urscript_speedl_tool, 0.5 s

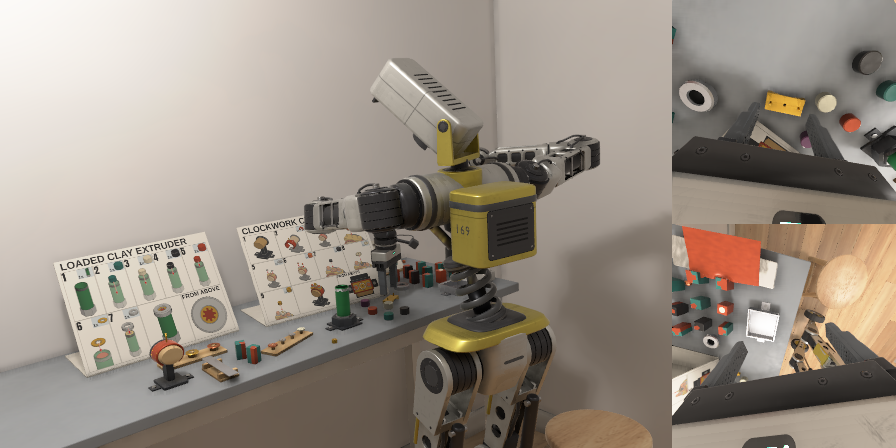R 407 450 1994, 0 100 0, 89 0 -46, 110. L 112 599 1941, 0 100 0, -47 0 -88, 65. Base. Camera 645, -2 20 98, 100 8 0

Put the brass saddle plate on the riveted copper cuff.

speedl(in_tool([0.000, 0.000, 0.000, 0.00, 0.00, 0.00]), a=5) # right
rq_move(0) # right
speedl(in_tool([0.003, 0.000, 0.058, 0.00, 0.00, 0.00]), a=5) # left
rq_move(104) # left
set_base([0.000, 0.000, 0.000])
